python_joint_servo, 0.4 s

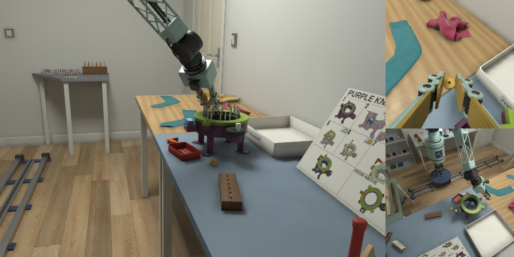R joints 3 63 73 68 34 -106, 1137 124 881, 45 49 -75, 74 -67 0, 24. Torso joints 160. Camera 707 -1201 1177, 25 93 -28, 97 -25 2
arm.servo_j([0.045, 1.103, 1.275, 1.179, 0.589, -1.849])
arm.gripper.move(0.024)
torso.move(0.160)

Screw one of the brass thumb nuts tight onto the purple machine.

arm.servo_j([0.142, 1.118, 1.090, 0.980, 0.735, -1.673])
arm.gripper.move(0.013)
